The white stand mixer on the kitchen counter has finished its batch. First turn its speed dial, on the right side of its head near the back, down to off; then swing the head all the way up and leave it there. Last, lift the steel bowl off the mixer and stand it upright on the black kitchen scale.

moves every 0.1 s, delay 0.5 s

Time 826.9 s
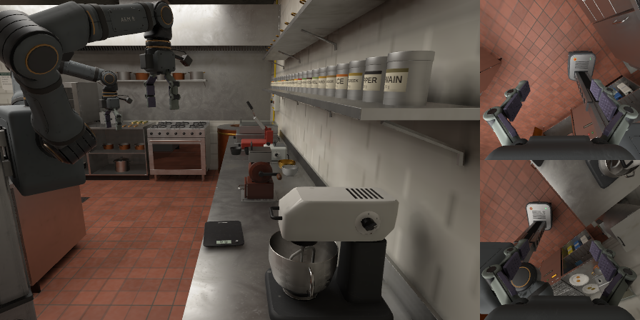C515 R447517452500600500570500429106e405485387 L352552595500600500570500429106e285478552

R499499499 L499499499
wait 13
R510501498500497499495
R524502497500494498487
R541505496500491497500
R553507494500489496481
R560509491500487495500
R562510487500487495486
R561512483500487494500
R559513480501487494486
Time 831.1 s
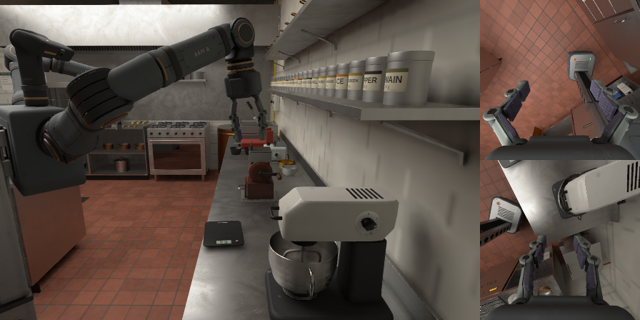C515 R506531432515599506593488465052e435507387 L352552595500600500570500429106e285478552

hold
hold
hold
hold
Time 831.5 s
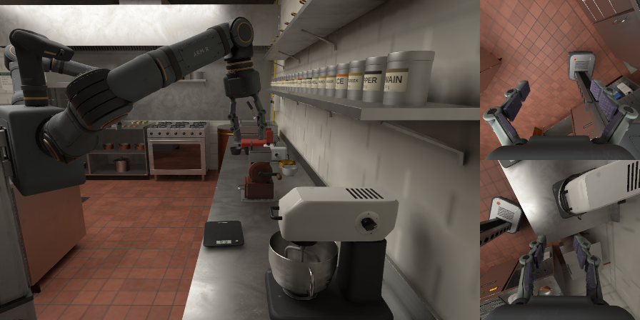C515 R505531432515599506593488465052e435508387 L352552595500600500570500429106e285478552

R498501499 L498502500
R498507499e500508501 L498509500e501509500
R498517500e500517501 L498518500e501518500
R498526500e501526500 L498526499e501526501
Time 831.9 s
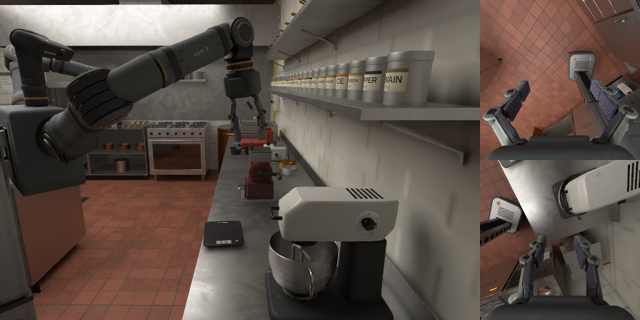C515 R505531432515599506593488465052e435508387 L352552595500600500570500429106e285478552

R499532500e503535499 L499531500e500528503
R499529499e503532499 L499529500e500527502
R498526499e501527500 L499527499e501526501
R498525499e500525500 L498525499e501526500
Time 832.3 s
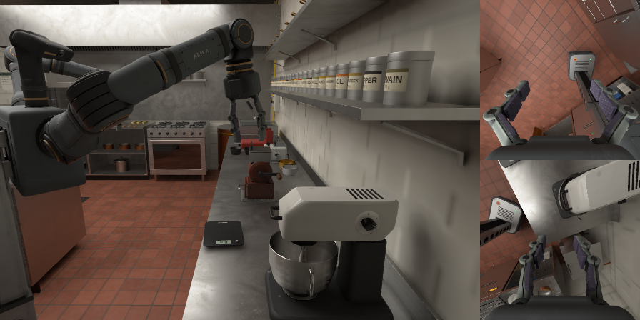C515 R505533431515599506593488465052e435510387 L352555595500600500570500429106e285480552

R497523499e499522501 L498524499e501525499
R498518500e496514503 L498518500e502522497
hold
hold
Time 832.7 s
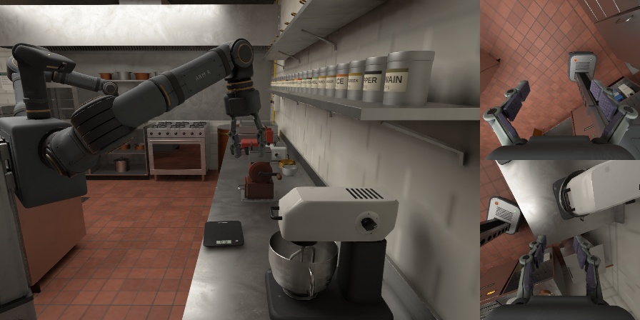C515 R506544432515599506593488465052e436522386 L352565595500600500570500429106e284490553

L498500500
hold
hold
hold
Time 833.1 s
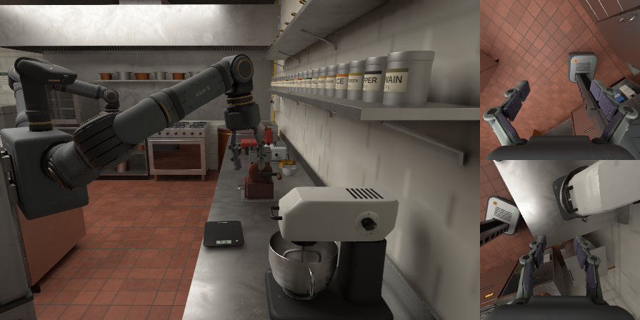C515 R506551432515599506593488465052e435527387 L352572595500600500570500429106e285498552

hold
hold
hold
R499499499
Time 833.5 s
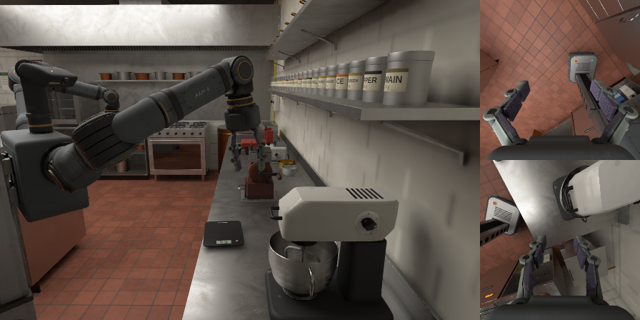C515 R506550432515599506593488465052e435527387 L352572595500600500570500429106e285498552

R507500498502499497500
R523501495506497492500
R544504491510494485500
R566508484512492478500
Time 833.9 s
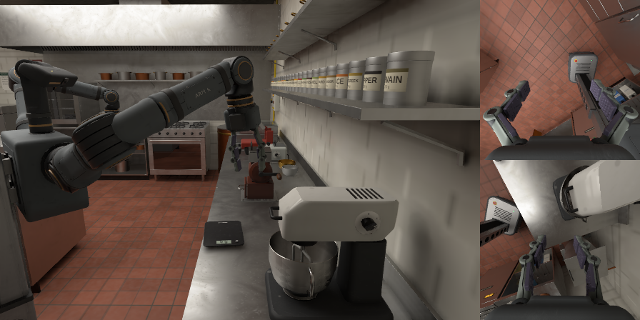C515 R506551432515599506593488465052e435527387 L352572595500600500570500429106e285498552

R584514477512491472500
R596521471509491468500e522553508
R599531468503491466500e524555515
R596541469496493466500e524556522
